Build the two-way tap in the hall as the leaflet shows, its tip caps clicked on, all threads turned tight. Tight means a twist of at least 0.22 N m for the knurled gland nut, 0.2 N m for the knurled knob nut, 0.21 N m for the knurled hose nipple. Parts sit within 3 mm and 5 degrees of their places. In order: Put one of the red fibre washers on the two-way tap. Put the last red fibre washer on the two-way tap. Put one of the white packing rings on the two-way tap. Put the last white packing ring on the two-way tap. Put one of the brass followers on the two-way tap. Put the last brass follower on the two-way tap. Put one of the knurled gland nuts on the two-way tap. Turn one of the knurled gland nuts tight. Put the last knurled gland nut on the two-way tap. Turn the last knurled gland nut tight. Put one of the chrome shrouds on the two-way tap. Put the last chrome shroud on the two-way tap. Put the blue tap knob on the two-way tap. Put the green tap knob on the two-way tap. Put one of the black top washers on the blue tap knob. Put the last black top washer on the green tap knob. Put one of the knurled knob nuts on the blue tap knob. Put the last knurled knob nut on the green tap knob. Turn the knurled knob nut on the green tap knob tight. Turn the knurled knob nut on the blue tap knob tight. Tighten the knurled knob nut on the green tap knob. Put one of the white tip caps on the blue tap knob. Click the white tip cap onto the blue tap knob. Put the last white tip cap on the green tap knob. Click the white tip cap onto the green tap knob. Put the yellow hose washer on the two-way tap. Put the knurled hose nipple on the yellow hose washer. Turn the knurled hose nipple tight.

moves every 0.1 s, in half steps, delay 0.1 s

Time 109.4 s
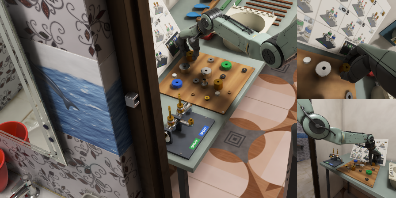C543 R512822664500600500440500580029t520531648i530580650m508579649r487549577e582753573

R502476499r500500497
R501456494r500500497
R498438484r500501497
R493434460500496500500r500501497
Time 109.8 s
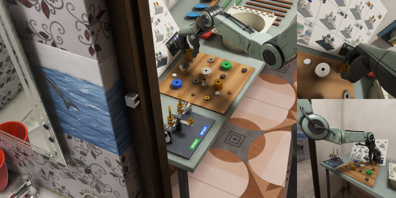C543 R512815664500600500440500580029t520532648i531580650m508579649r487549573e583755571

R490440436500492500500
R487452415499492498500r500501497
R485458406499490498500
R484462405497488500500
